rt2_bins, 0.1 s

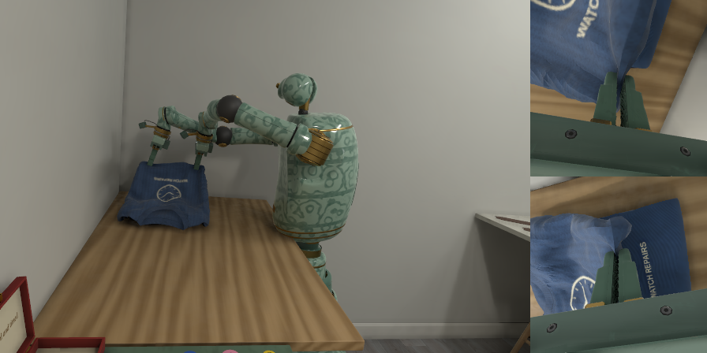R 671 -133 998, 28 2 -96, 9 -100 0, 3. L 483 -145 999, 17 -23 -96, 9 -97 24, 7. Base. Camera 390 1575 1319, -11 -97 -19, -99 9 11

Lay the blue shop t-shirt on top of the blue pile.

0 130 125 123 128 129 128 255 130 125 123 128 128 128 245 128 128 128
